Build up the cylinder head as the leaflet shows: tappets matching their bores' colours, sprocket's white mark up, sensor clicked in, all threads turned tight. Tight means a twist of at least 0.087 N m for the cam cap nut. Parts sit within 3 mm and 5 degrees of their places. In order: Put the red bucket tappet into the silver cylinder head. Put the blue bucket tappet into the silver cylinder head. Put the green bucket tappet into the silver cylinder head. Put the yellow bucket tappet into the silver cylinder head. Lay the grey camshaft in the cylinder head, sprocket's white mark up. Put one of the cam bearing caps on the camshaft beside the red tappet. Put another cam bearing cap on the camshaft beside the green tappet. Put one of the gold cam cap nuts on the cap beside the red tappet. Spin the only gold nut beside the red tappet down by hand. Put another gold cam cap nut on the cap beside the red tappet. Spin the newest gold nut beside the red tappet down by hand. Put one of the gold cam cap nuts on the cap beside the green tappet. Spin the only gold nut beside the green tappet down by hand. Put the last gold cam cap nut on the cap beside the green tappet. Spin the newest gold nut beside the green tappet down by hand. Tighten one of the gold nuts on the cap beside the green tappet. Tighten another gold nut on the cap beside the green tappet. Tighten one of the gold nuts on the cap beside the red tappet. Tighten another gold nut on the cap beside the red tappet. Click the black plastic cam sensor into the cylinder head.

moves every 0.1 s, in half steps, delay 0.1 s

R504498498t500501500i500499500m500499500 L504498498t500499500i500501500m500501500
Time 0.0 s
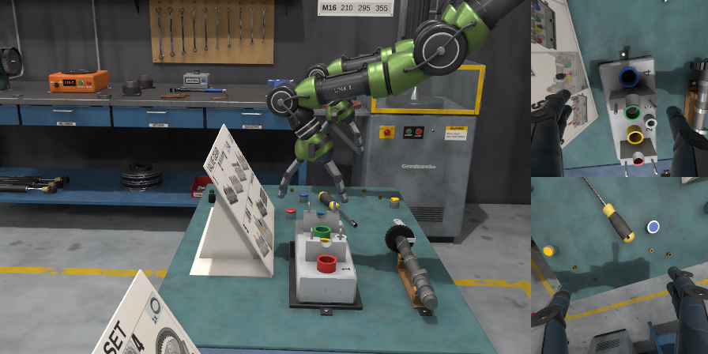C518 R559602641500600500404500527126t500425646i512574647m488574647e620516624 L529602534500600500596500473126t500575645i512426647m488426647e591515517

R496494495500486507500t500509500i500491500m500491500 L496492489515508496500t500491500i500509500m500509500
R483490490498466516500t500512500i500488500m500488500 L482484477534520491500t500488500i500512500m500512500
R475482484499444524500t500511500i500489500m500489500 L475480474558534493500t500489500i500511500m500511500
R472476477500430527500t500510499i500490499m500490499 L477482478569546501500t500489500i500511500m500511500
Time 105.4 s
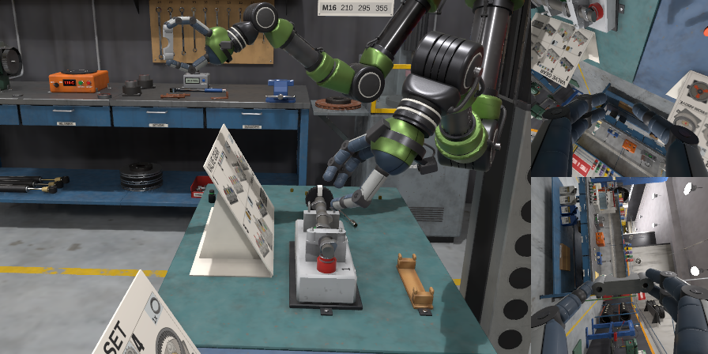C518 R446517559409496458506400496069t500458645i512544647m488545647e569546607 L528562431440572535497542409036t500527645i512474646m488474646e600558491

R593526384569448521500
R596544394569446521500
R598556401569446518500
R599568414570446517500
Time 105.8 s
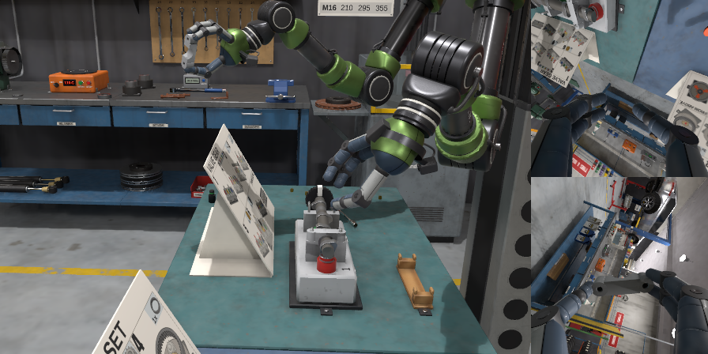C518 R462522538427508432527412461069t500458645i512544647m488545647e573547602 L528562431440572535497542409036t500527645i512474646m488474646e600558491

R601578423569448514500
R604588437570448512500
R604596447569448511500
R604602460568446508500
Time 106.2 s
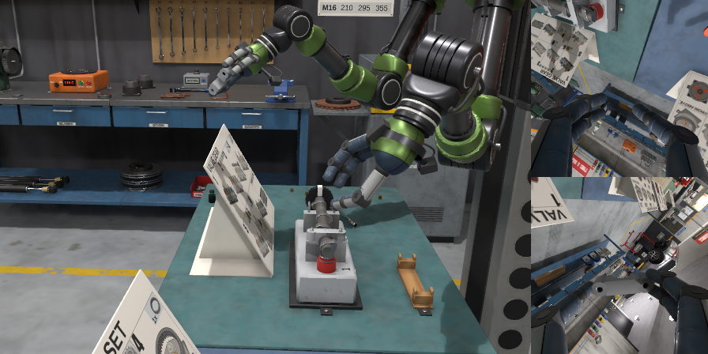C518 R480536523449534421550437441069t500458645i512544647m488545647e579549599 L528562431440572535497542409036t500527645i512474646m488474646e600558491

R604604470568446505500
R605608483568446505500
R604608494568446505500
R604610507569444504500
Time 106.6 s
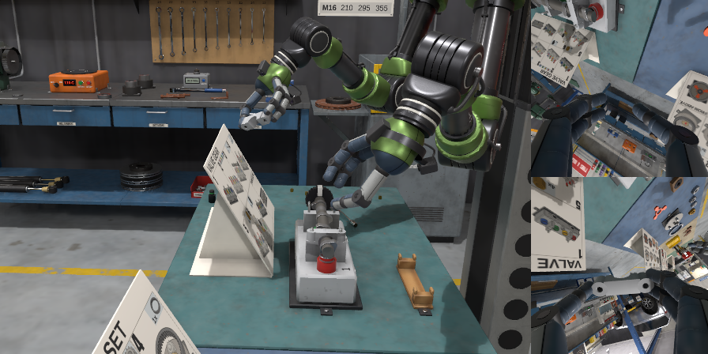C518 R498555517472564428573466441069t500458645i512544647m488545647e586552597 L528561431440572535497542409036t500527645i512474646m488474646e600558491

R603608519570444502500
R600604529570442502500
R597602537570442499500
R591596545568444498500
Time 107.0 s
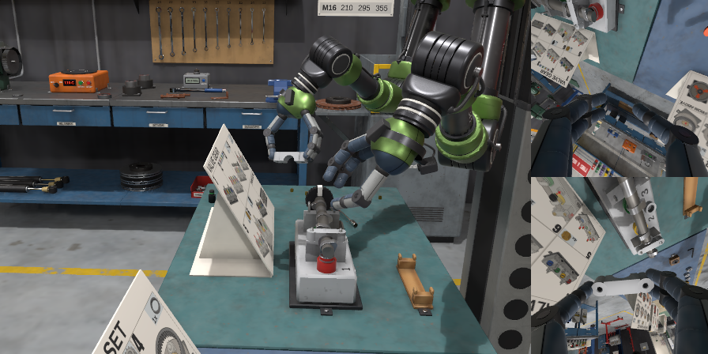C518 R517575520490589455591490459069t500458645i512544647m488545647e593554597 L528561431440572535497542409036t500527645i512474646m488474646e600558491

R583590549566448499500
R564582545553456499500
R547572534537468500500
R525548521520482500500
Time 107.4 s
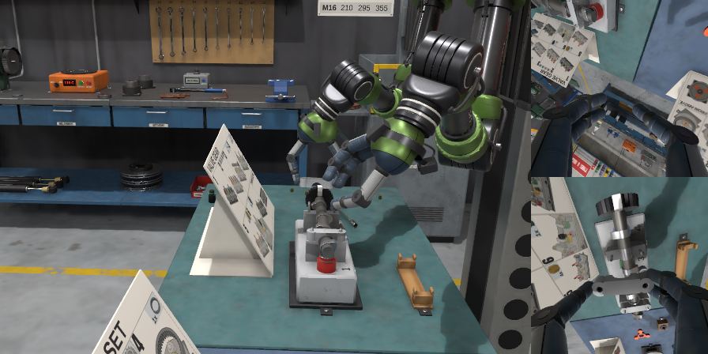C518 R531592528499600491599500488069t500458645i512544647m488545647e599557599 L528562431440572535497542409036t500527645i512474646m488474646e600558491

hold
hold
hold
hold
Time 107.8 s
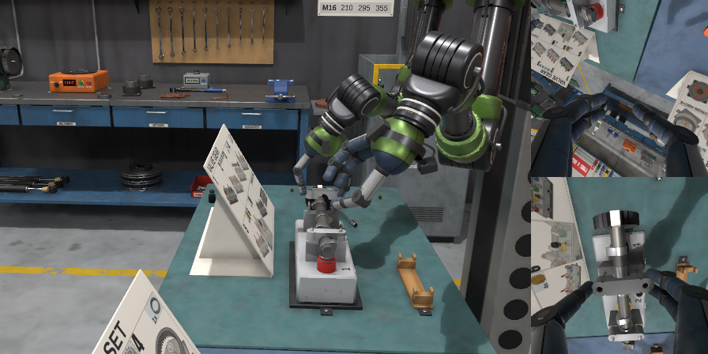C518 R534598531500600500600500496069t500458645i512544647m488545647e601557600 L528562431440572535497542409036t500527645i512474646m488474646e600558491

R502500501
R502504501
R500510503
R500512503
R500512503
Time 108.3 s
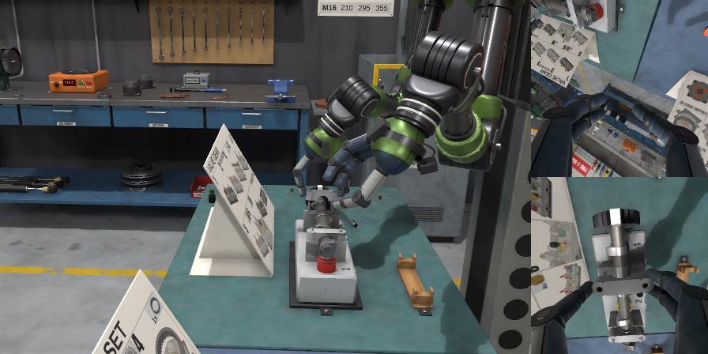C518 R534599531500600500600500496069t500458645i512544647m488545647e601557600 L528561431440572535497542409036t500527645i512474646m488474646e600558491

R500512503
R502512501
R502512501
R503512502
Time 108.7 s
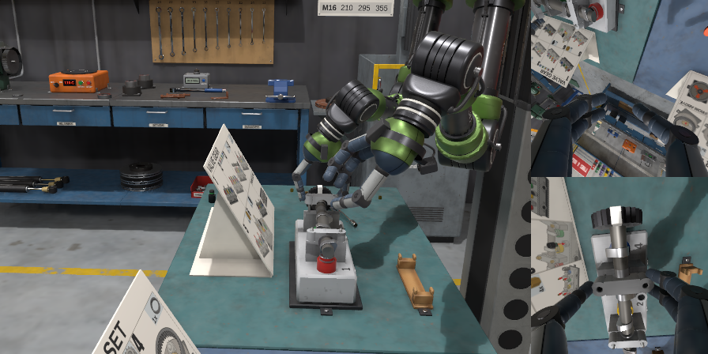C518 R534602531500600500600500496069t500458645i512544647m488545647e601557600 L528562431440572535497542409036t500527645i512474646m488474646e600558491

R503512502
R503512502
R502512501
R502512501
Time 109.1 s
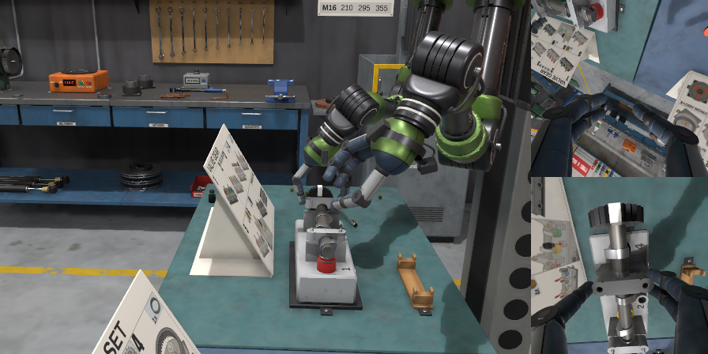C518 R534604531500600500600500496069t500458645i512544647m488545647e601557601 L528561431440572535497542409036t500527645i512474646m488474646e600558491

R502512501
R502512501
R503512502
R503508502
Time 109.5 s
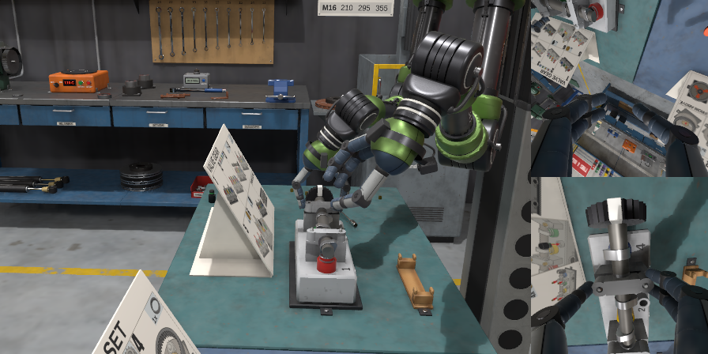C518 R534607531500600500600500496069t500458645i512544647m488545647e602557601 L528562431440572535497542409036t500527645i512474646m488474646e600558491

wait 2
Rt500510499i500492499m500492499
Rt500501500i500499500m500499500
Rt500499500i500501500m500501500
R500500503t500497500i500503500m500503500
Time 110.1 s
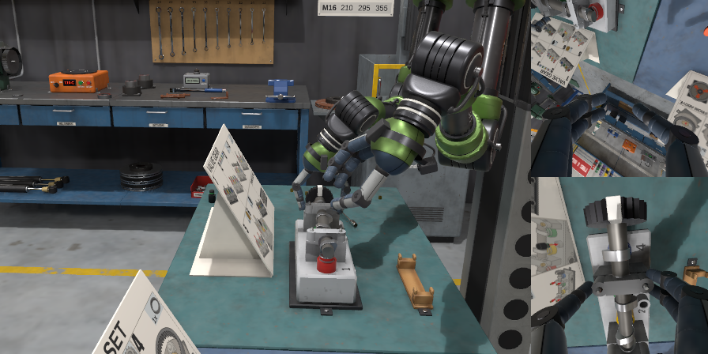C518 R534607531500600500600500496072t500457645i512545646m488546646e602558601 L528562431440572535497542409036t500527645i512474646m488474646e600558491

Rt500497500i500504500m500504500
Rt500493500i500505500m500505500
Rt500494500i500504500m500505500
Rt500496500i500502500m500502500
Rm500499500
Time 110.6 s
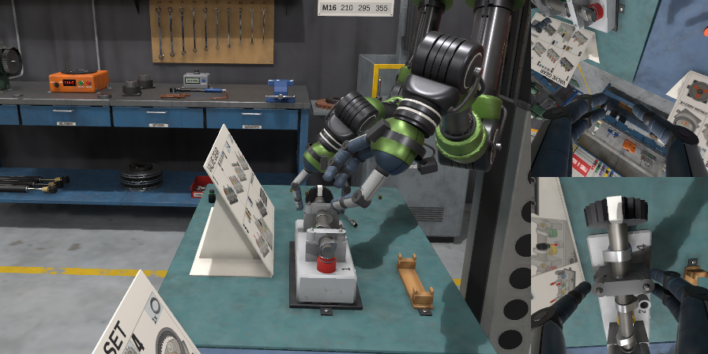C518 R534608531500600500600500496083t500450645i512549647m488551647e602558601 L528562431440572535497542409036t500527645i512474646m488474646e600558491

hold
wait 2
R503490502
R503472502
R502450501
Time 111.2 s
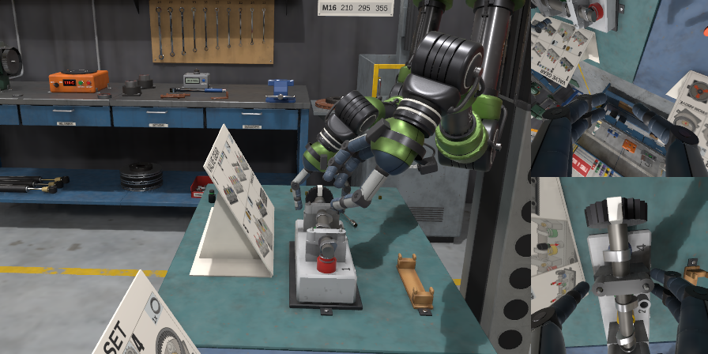C518 R534607531500600500600500496084t500449645i512550647m488550647e602558601 L528562431440572535497542409036t500527645i512474646m488474646e600558491

R502434501
R502436501
R502458501
hold
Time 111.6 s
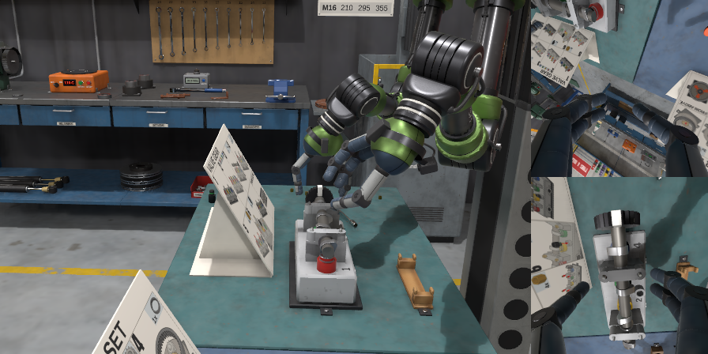C518 R534597531499600500600501496084t500449645i512550647m488550647e601557600 L528561431440572535497542409036t500527645i512474646m488474646e600558491

hold
R503498502
hold
R503494502 L503494502
R502482501e497482498 L503482502e498484499
R502466501e497466498 L502466501e498466499
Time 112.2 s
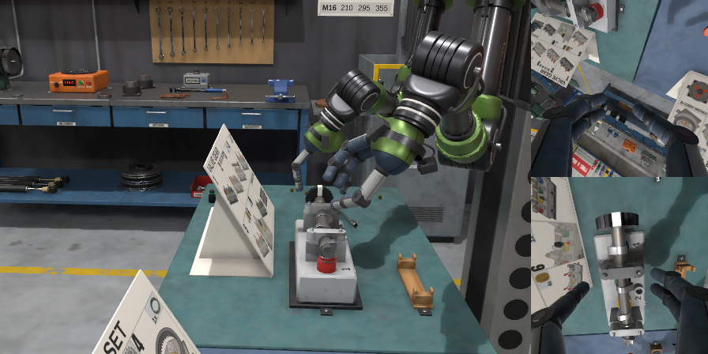C518 R534595531500600500600500496084t500449645i512550647m488550647e601557600 L528561431440572535497542409036t500527645i512474646m488474646e600558491

R502456501e498452499 L502454501e500454500
R503460502e498456499 L503458502e500456500
R503474502e498472499 L503472502e500472500
hold
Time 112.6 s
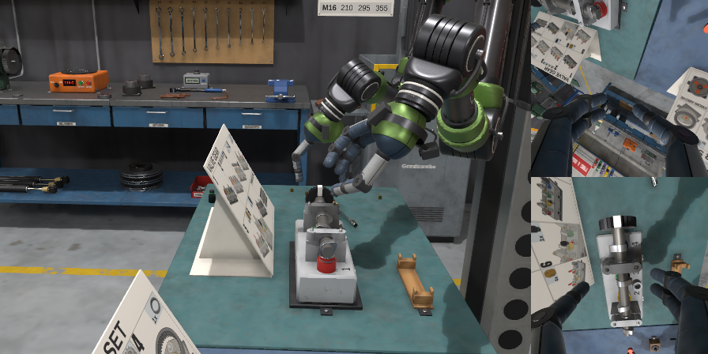C518 R534589531500600500600500496084t500449645i512550647m488550647e601551600 L528555431440572535497542409036t500527645i512474646m488474646e600552491

hold
hold
B499502500
B494509500
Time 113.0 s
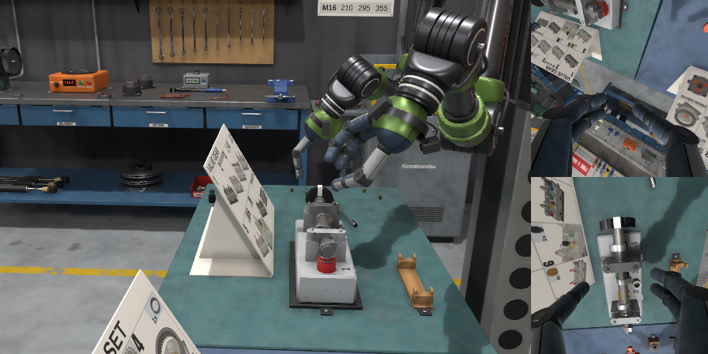C518 R534588531500600500600500496084t500449645i512550647m488550647e601549600 L528554431440572535497542409036t500527645i512474646m488474646e600550491

B487520500
R507498498500502500500 B480532500
B474543500
B469550499
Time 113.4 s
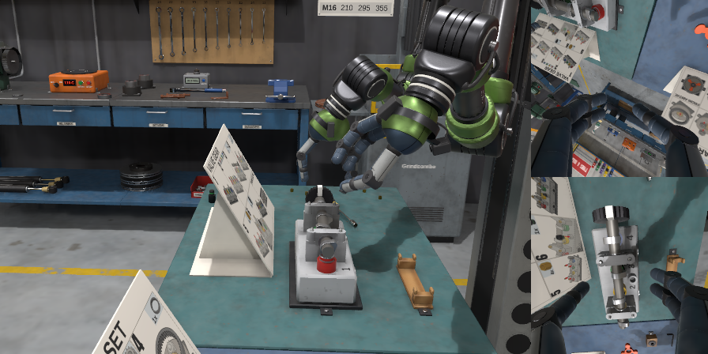C518 R537588525500600499600500496084t500449645i512550647m488550647e605549592 L532553425440572535497541409036t500527645i512474646m488474646e605550483

B466554499
B466554500
B469551500
B473545500
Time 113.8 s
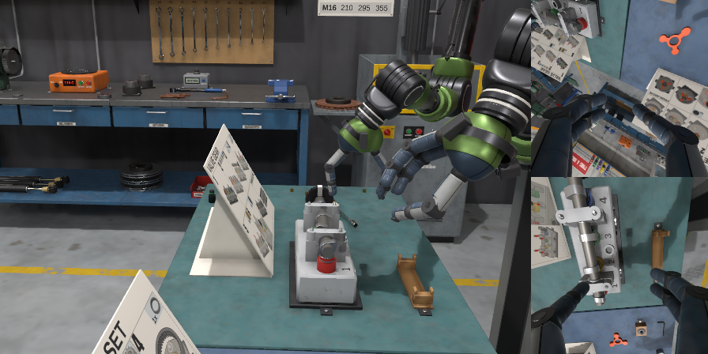C518 R551588501500600500600500495084t500449645i512550647m488550647e618549570 L546554400440571536497542409036t500527645i512474646m488474646e617550461

B477536500
B483526500
B491514500
hold
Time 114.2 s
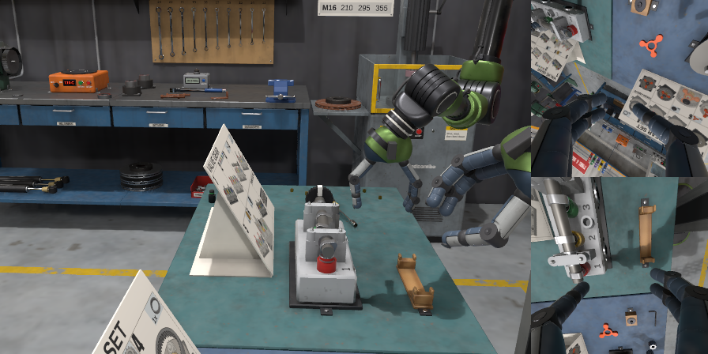C518 R560588485500600500600500495084t500449645i512550647m488550647e627549554 L555554384440571536497542409036t500527645i512474646m488474646e626550445

hold
hold
R500498500
hold
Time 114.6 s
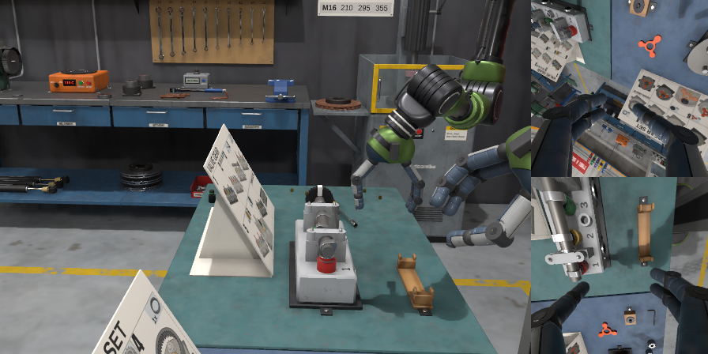C518 R560588485500600500600500495084t500449645i512550647m488550647e628549553 L554553384440572535497542409036t500527645i512474646m488474646e627550444

hold
hold
hold
hold
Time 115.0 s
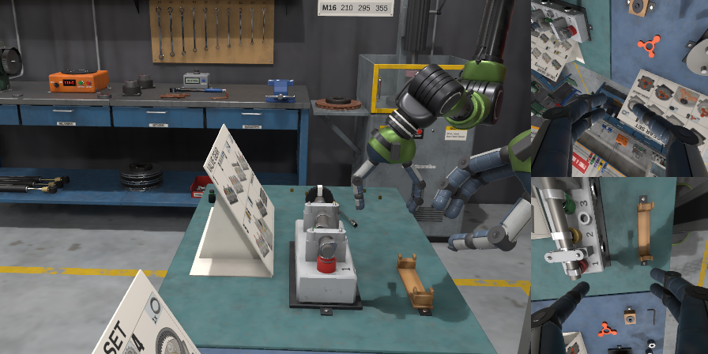C518 R561588483500600500600500495084t500449645i512550647m488550647e627549552 L555554383440571536497542409036t500527645i512474646m488474646e627550444

hold
Rt500496501i500504501m500504501
Rt500487502i500512502m500512502
Rt500483502i500518501m500518501
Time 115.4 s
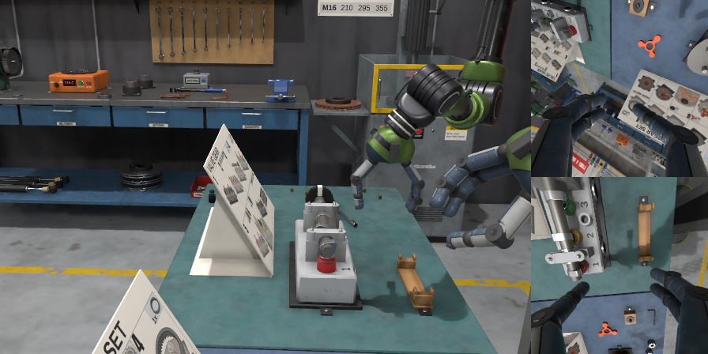C518 R560588484500600500600500495085t500449645i512551647m488551647e627549552 L555554384440572535497542409036t500527645i512474646m488474646e627550444

Rt500484500i500519499m500519499
Rt500487498i500513498m500513498
Rt500492498
hold
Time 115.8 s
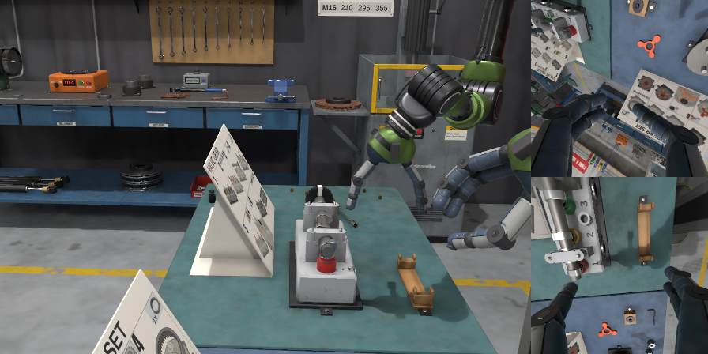C518 R560588484500600500600500495124t500430647i512571647m488571647e627549552 L555554383440572535497542409036t500527645i512474646m488474646e627550444

hold
R498494533500506500500t500505500i500495500m500495500
R493488570500512500500t500512500i500488500m500488500
R487484605500518500500t500512500i500488500m500488500
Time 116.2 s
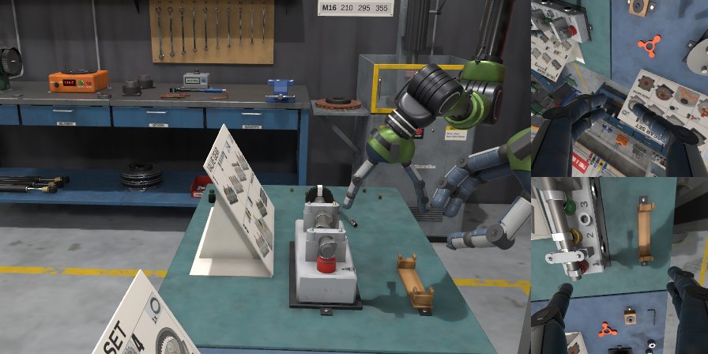C518 R560587485500600500600500495126t500426645i512573647m488573647e628549553 L555554383440572535497542409036t500527645i512474646m488474646e627550444

R486482624500522500500t500511500i500489500m500489500
R484482633500526500500t500511500i500489500m500489500
R483482634500530500500t500511500i500488500m500488500
R484482633502532501500t500511500i500488500m500489500
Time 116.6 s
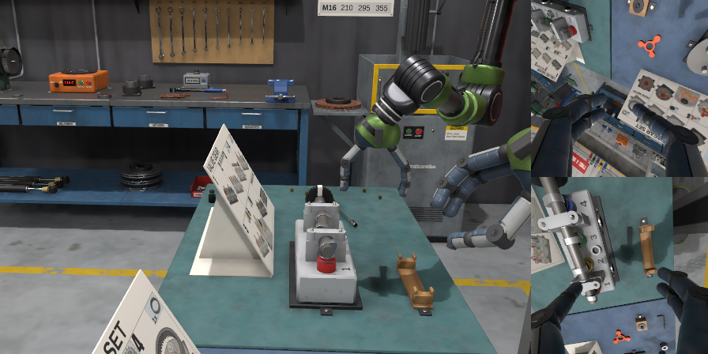C518 R557585505500600499598500482100t500441646i512558647m488558647e631552563 L555554384440572536497542409036t500527645i512474646m488474646e627550444

R483482631502534501500t500511500i500488500m500489500
R484482633503536500500t500511500i500488500m500488500 L503498500
R483484634501536498500t500511500i500488500m500488500
R483488634501538498500t500511500i500488500m500488500
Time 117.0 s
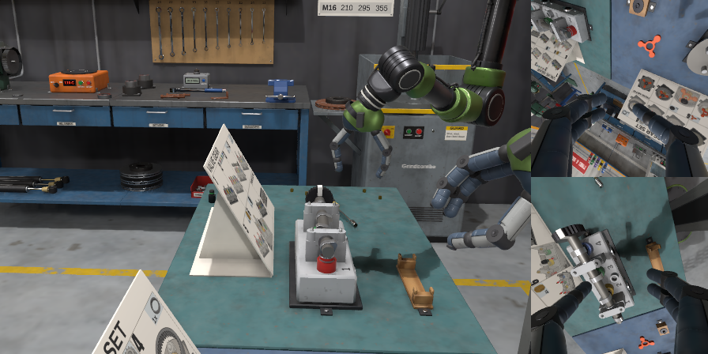C518 R554582527500600499593500463073t500454646i512544647m488544647e636554571 L555554383440572536497542409036t500527645i512474646m488474646e627550444

R483494634502538501500t500512500i500488500m500488500
R484502633502538501500t500512500i500488500m500488500
R484512633502540501500t500512500i500488500m500488500
R483520631503540500500t500513500i500488500m500487500
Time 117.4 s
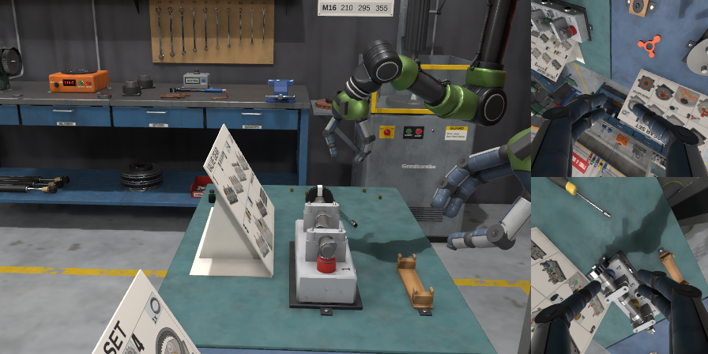C518 R550580551500600499582499443046t500468646i512530647m488531647e639554575 L555554383440572536497542409036t500527645i512474646m488474646e627550444

R483530631503540500500t500503499i500498499m500498499
R482538629503540500500t500508497i500494498m500494498
R485548625502540501500t500502500i500499500m500499500
R484556623502540501500t500508498i500494499m500494499
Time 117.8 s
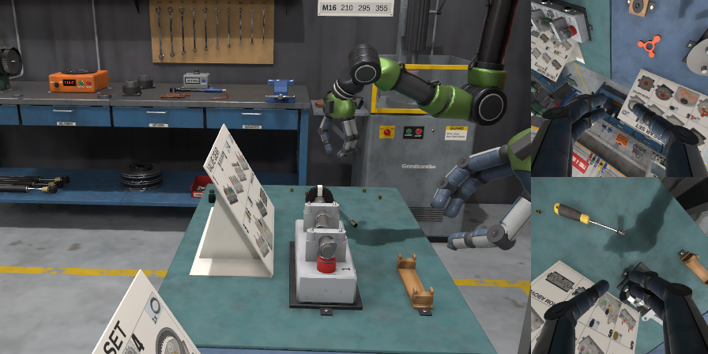C518 R547585573501600499566499425027t500477645i512521646m488522646e639554577 L555554383440572536497542409036t500527645i512474646m488474646e627550443

R485562618502540501500t500511497i500491498m500491498
R486566617502540501500t500501501i500498501m500498501
R484568615502538501500t500501500i500499500m500499500
R484570615502538501500t500505499i500496499m500496499
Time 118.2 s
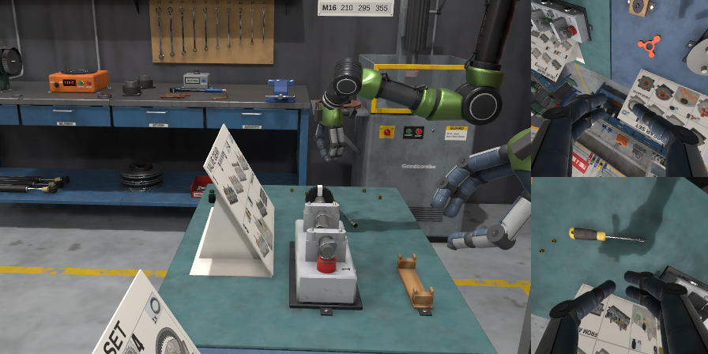C518 R544595594500600499545499411011t500487643i512514645m488514645e637554578 L555554383440572536497542409036t500527645i512474646m488474646e627550443

R483570614502536501500t500497502i500502501m500501501
R484570615502534501500t500496502i500502501m500502501
R486572614502532501500
R486572614502532501500
